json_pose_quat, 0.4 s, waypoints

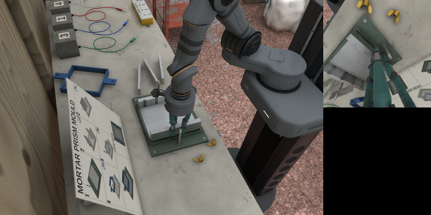R 419 -17 59, 0 0 -100, 0 100 0, 28. Base. Camera 669 530 894, -21 -61 -77, -95 31 1
{"arm": {"position": [0.419, -0.017, 0.059], "rotation": [0.000, 0.000, 1.000, -0.001], "gripper": 0.028}, "base": [0.000, 0.000, 0.000]}

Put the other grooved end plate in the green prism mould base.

{"arm": {"position": [0.419, -0.016, 0.055], "rotation": [-0.001, 0.001, 1.000, 0.000], "gripper": 0.017}}
